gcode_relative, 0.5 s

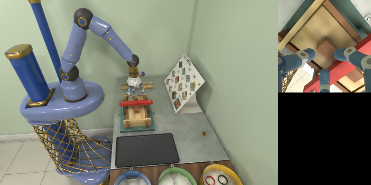R 447 -6 145, 1 4 -100, 25 -97 -3, 34, tips 0 -25 147, 22 13 147, -21 13 147. Base. Camera 420 -879 817, 5 80 -60, 100 -8 -2

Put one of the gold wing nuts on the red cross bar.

G91 G1 X-2.7 Y132.7 Z-1.3 A-1.8 B-0.5 C33.3 S23.3
M100 (thumb) 0.0 9.5 0.5
M100 (index) -7.4 -3.7 1.1
M100 (middle) 6.3 -3.0 1.1
